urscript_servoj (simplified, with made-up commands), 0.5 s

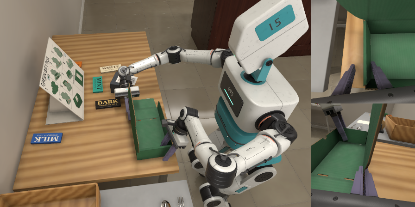R joints 71 41 -80 55 -38 75 -94, 564 -150 40, -4 87 -49, 100 5 0, 3. L joints 98 27 -104 120 -110 81 -75, 436 82 32, 36 5 -93, 16 -99 1, 49. Torso joints 277. Base. Camera 623 711 1018, -15 -69 -71, -98 17 4
right: servoj([1.2363, 0.7078, -1.4000, 0.9575, -0.6592, 1.3107, -1.6402])
right: rq_move(249)
left: servoj([1.7171, 0.4629, -1.8217, 2.0867, -1.9197, 1.4193, -1.3055])
left: rq_move(158)
set_torso([0.277])
set_base([0.000, 0.000, 0.0000])

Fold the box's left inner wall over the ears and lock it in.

right: servoj([1.2253, 0.6900, -1.4067, 0.9196, -0.6696, 1.3251, -1.6675])
right: rq_move(255)
left: servoj([1.7198, 0.4242, -1.8642, 2.1281, -2.0584, 1.4151, -1.2971])
left: rq_move(255)
set_base([0.000, 0.000, -0.0001])
